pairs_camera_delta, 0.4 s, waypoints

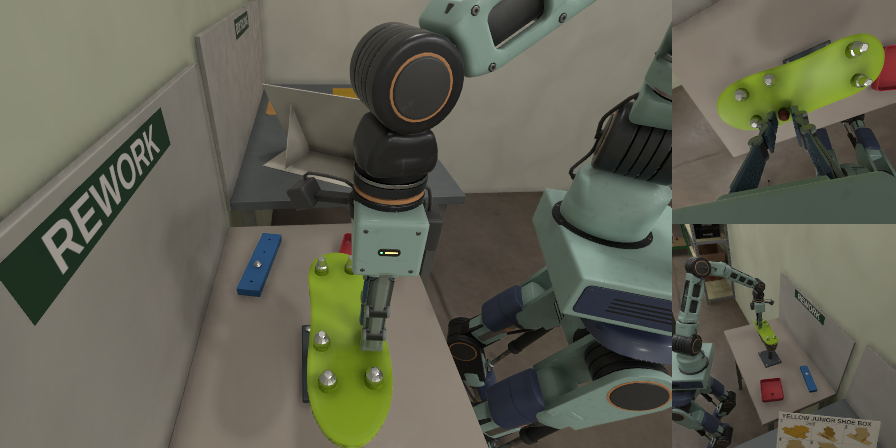R 43 120 419, -2 81 58, 3 -58 81, 25. Base. Camera 576, 2 -81 -58

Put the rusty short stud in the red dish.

position x=+0 y=-2 z=-1 rotation rx=-0.2 ry=+9.7 rz=+7.0 grip=-1 | base forward=+0 left=+0 turn_left=+0.0
